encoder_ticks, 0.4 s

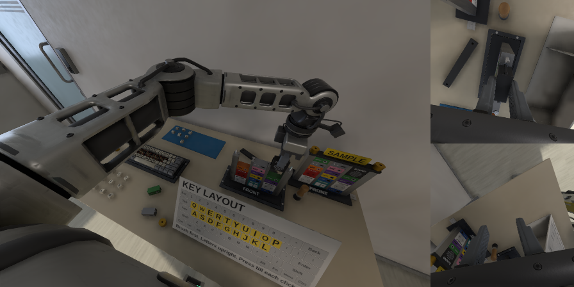R joints 109 94 -101 127 -86 97 -36, 300 -379 259, 0 0 -100, -94 35 0, 44. L joints 90 -2 -95 71 -88 86 -21, 449 -79 203, 0 0 -100, -100 8 0, 21. Torso joints 480. Base. Head 19 45. Camera 117 27 555, 67 23 -71, 33 -94 0
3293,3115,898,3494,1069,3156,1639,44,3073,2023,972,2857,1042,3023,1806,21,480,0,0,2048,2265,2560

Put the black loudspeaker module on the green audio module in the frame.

3293,3115,898,3494,1069,3156,1639,44,3042,2020,951,2849,1021,2994,1804,0,480,0,0,2048,2265,2560
